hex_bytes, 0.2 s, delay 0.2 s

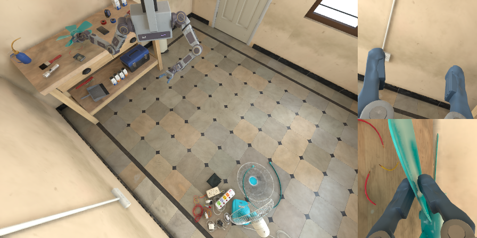R -1001 890 1231, -92 36 12, -36 -93 4, 2. L -128 940 800, -55 -15 -82, -82 -9 56, 72. Base. Camera 1884, 0 91 41, 100 0 0

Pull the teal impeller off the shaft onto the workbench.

800800800800800800FF880080080080080080000E773792800
